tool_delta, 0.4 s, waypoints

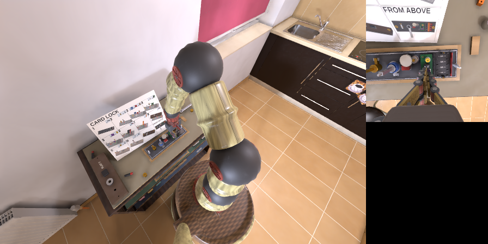R -58 842 436, 0 100 1, 74 0 67, 0. Base. Camera 902, 0 84 54, 100 0 0

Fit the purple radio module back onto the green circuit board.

R498499517500499500500 B500500500
